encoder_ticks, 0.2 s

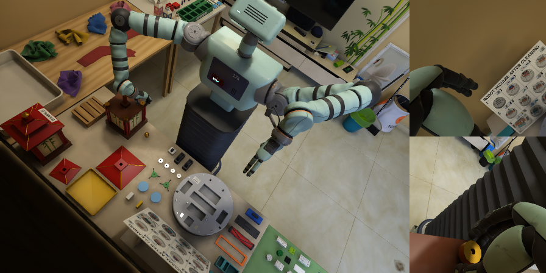R joints 73 75 -126 106 -68 58 29, 220 -350 197, 0 0 -100, -83 55 0, 33, tips 13 17 104, 20 62 105, 5 62 105. L joints 11 138 10 122 134 -61 58, 365 292 640, 1 0 -100, -100 -1 -1, 81, tips 13 10 103, 18 -89 104, 3 -90 105. Torso joints 440. Base. Camera 816 234 1320, -51 -15 -85, -59 77 22
2877,2900,617,3252,1273,2703,2374,33,13,17,104,20,62,105,5,62,105,2178,3615,2163,3433,3577,1357,2703,81,13,10,103,18,-89,104,3,-90,105,440,0,0,2048

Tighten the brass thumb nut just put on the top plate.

2877,2899,617,3251,1273,2703,2374,23,13,21,104,20,57,105,5,58,105,2177,3615,2163,3433,3576,1358,2702,81,13,10,103,18,-89,104,3,-90,105,440,0,0,2048
